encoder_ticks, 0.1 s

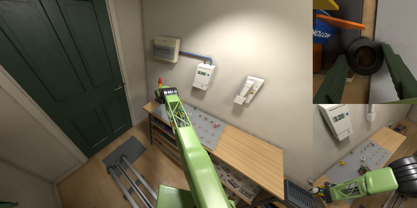R joints -20 79 47 -23 36 51, 1180 353 23, 41 -10 -91, -23 -97 0, 54. Torso joints 819. Base. Camera 24 210 931, 76 14 -63, 18 -98 0
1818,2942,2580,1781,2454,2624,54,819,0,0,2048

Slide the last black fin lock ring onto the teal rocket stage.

1818,2942,2580,1781,2455,2624,14,819,0,0,2048
